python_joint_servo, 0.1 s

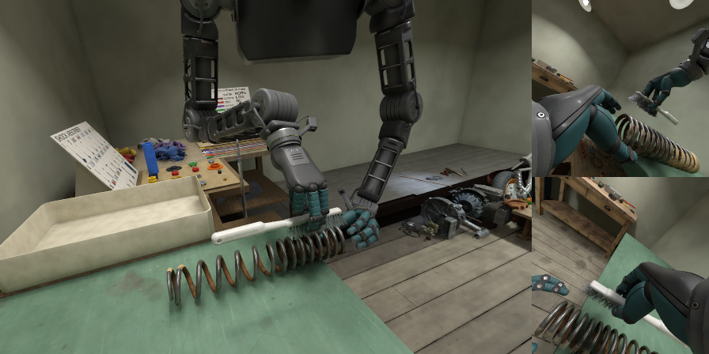R joints -10 12 -28 119 -8 -68 20, 422 -89 944, 4 0 -100, 98 19 4, 11, tips 16 33 124, 24 60 125, 6 60 124, -10 43 56. L joints -1 18 -61 62 -143 -61 -138, 353 -3 859, 45 -89 -11, -79 -33 -52, 84, tips 15 3 125, 21 -96 125, 4 -96 125, -13 -97 122. Torso joints 523. Base. Camera 810 -206 1182, -93 11 -35, 14 99 -7
right.servo_j([-0.168, 0.203, -0.480, 2.069, -0.132, -1.179, 0.357])
right.gripper.move(0.011)
right.move_thumb(0.016, 0.033, 0.124)
right.move_index(0.024, 0.060, 0.125)
right.move_middle(0.006, 0.060, 0.124)
right.move_ring(-0.010, 0.043, 0.056)
left.servo_j([-0.012, 0.321, -1.070, 1.082, -2.488, -1.059, -2.414])
left.gripper.move(0.084)
left.move_thumb(0.015, 0.003, 0.125)
left.move_index(0.021, -0.096, 0.125)
left.move_middle(0.004, -0.096, 0.125)
left.move_ring(-0.013, -0.097, 0.122)
torso.move(0.523)
base.move(0.000, 0.000, 0.000)

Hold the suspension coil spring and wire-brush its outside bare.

right.servo_j([-0.157, 0.199, -0.480, 2.061, -0.130, -1.182, 0.355])
right.gripper.move(0.000)
right.move_thumb(0.018, 0.050, 0.118)
right.move_index(0.022, 0.050, 0.121)
right.move_middle(0.005, 0.051, 0.121)
left.servo_j([-0.001, 0.286, -1.072, 1.063, -2.488, -1.048, -2.429])
left.move_thumb(0.015, 0.002, 0.125)
